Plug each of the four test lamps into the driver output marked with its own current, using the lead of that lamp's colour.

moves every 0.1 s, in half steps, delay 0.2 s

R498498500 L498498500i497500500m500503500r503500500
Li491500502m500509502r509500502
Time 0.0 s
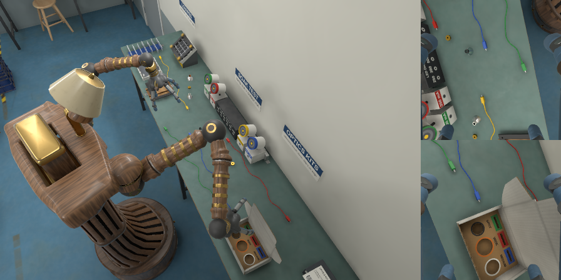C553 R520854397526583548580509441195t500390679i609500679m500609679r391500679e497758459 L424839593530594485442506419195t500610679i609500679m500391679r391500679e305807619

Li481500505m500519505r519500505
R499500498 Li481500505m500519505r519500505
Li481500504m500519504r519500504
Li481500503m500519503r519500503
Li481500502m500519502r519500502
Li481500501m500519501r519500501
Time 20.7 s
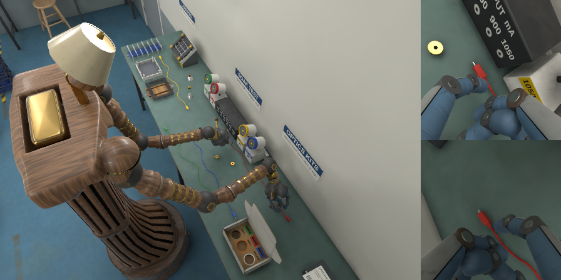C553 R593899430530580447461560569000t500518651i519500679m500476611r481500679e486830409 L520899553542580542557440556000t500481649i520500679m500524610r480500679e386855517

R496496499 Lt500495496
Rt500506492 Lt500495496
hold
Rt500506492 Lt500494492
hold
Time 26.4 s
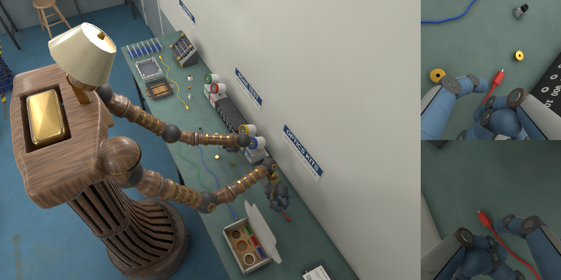C553 R593899430530580448461560570000t500518651i519500679m500476611r481500679e486830408 L516900544465580549454440565000t500481650i520500679m500524610r480500679e436829512

R505504497 L498506510500498500500t500495495
R512514493 L497516520t500494492
R521528489 L498528531500498498500
R528538487500498500500 L497540536500496498500
R526540488 L495542534
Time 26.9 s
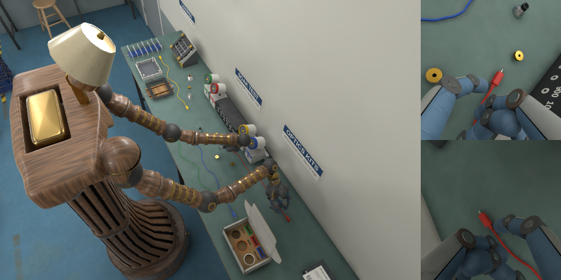C553 R596903428530580447461560569000t500519649i519500679m500476610r481500679e488828410 L516904548465580549453440565000t500481650i520500679m500523610r480500679e438828514

R517538492t500505495 L496536526
R507528496t500505495 L495528513
R498516500t500505496 L495518505t500495495
R494508499t500505496 L498510501t500495495
R494506499t500505495 L496506499t500495496
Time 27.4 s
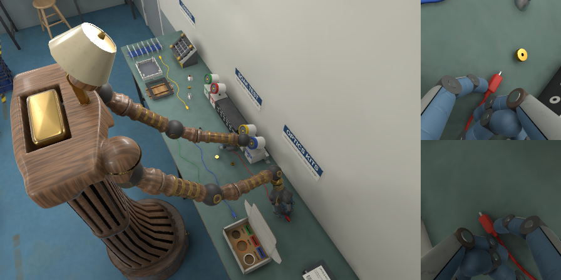C553 R601913426530580447460560569000t500518651i519500679m500476610r481500679e493822415 L516913553464580549452439564000t500481650i520500679m500524610r480500679e441824516

Rt500506492 Lt500495496i500498500r499499501
Ri501501500r499501500 L496502501i501496500r498497501
Ri502502500r498502500 Lt500494492i501494501r498495501
Rr498503501 Li501492501r497494502
Ri503503501r497504501 Li492494499r508496499
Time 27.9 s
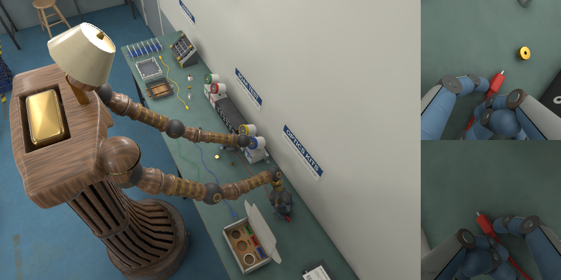C553 R601914426530580448460560569000t500519650i519499679m500477610r481499679e493822416 L516914553464580549452439564000t500482652i520502679m500523610r481502678e442823516

Ri503504502r497504502 Li483496491r516497491
Li484496490
Li493497495r506499495
Rt500505496i500500501r499500501 Lt500495495i497497498r504499497
Rt500505496 Lt500495495i497497499
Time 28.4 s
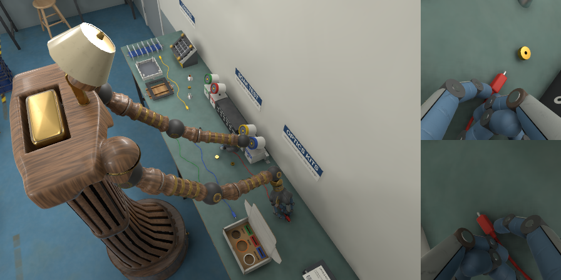C553 R601913426530580447460561569000t500519650i520500679m500476610r481500679e493822416 L516914553464580549452440564000t500481650i511499675m500524610r489499674e443823516

Rr498500501 Lt500495496i499497500r504499498
Rt500506492 Lt500495496i500497500
Ri500502501r497502502 Lt500495495i501497501r505499498
Ri501503500r497503501 Lt500494492i502497501
Li503497502
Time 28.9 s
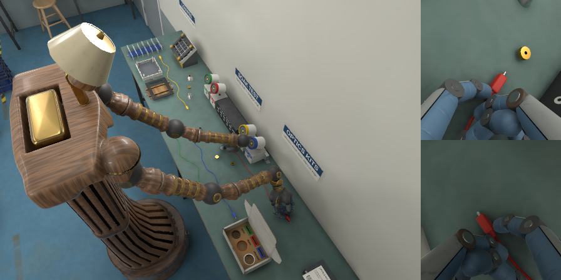C553 R601914426530580448460560569000t500519650i519499679m500477610r481499679e493822416 L516914553464580549452440564000t500482652i511499675m500523610r490499675e442823516

Li504497502
Li505497502
Rt500505495i492501499r508500499 Lr503498498
Rt500505496i484500491r516500491 Li506496503r502499499
Lt500495495i506496503r502499499
Rt500505496i492501494r509501494 Lt500495495i507496504r501499500
Ri492501495r508501495 Lt500495496i508496505r500499501
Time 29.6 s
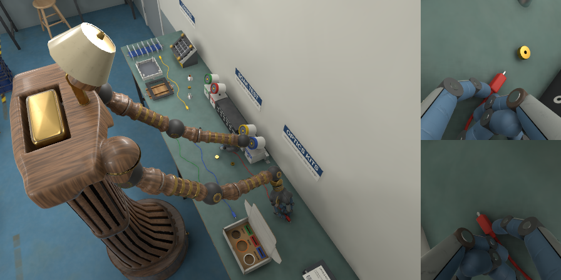C553 R601914426530580448460560569000t500518652i511499675m500476610r489499675e493822416 L517914553464580549452440564000t500481650i513499675m500524610r491498674e442823516

R496496501t500506492 Lt500495496i509496504r498499501
Lt500495495i488498493r514498491
Ri492500495 Lt500494492
Lr513498492
hold
